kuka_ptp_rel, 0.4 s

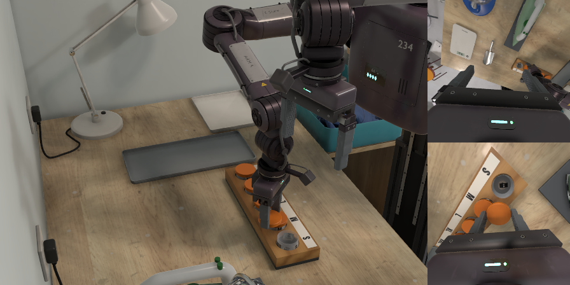R joints 91 24 -108 104 -72 -3 54, 417 -64 892, 0 0 -100, 90 43 0, 55. L joints 145 6 -146 64 -85 66 122, 558 180 1269, 0 0 -100, 0 -100 0, 110. Torso joints 765. Base. Camera 1148 722 1774, -49 -68 -53, -81 59 -1

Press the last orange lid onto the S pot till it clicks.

R: PTP_REL {A1 1.03, A2 -9.53, A3 -2.01, A4 -3.78, A5 2.26, A6 1.87, A7 5.81}
R: GRIP(46.5)
L: PTP_REL {A1 0.07, A2 -0.34, A3 -0.35, A4 -0.28, A5 -0.09, A6 0.43, A7 -0.27}
SET_torso({t1 -1.1})
